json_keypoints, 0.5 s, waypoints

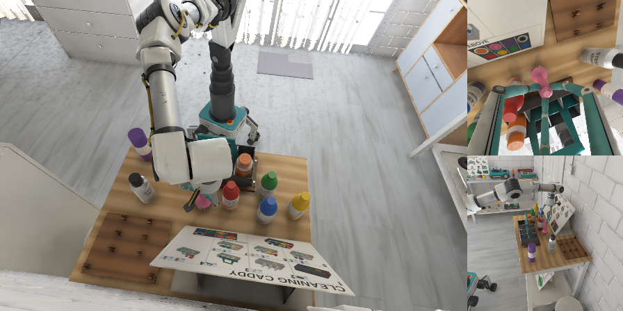R 371 -746 144, -24 12 -96, -87 41 27, 23, tips 0 -17 198, 16 10 199, -16 9 199. Base. Camera 575 -955 782, -24 48 -84, 87 48 3
{"arm": {"points": [400.6, -760.6, 259.5, 389.9, -755.2, 138.2, 352.6, -737.7, 149.9], "thumb": [0.0, -17.4, 197.8], "index": [15.5, 9.5, 198.7], "middle": [-15.5, 8.6, 198.6]}, "base": [0.0, 0.0, 0.000]}

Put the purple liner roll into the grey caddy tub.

{"arm": {"points": [394.9, -724.0, 366.7, 382.5, -711.2, 247.3, 364.2, -691.6, 254.5], "thumb": [0.0, 0.2, 191.9], "index": [-9.2, -5.1, 188.0], "middle": [9.0, -5.6, 188.0]}, "base": [0.1, 0.0, 0.000]}
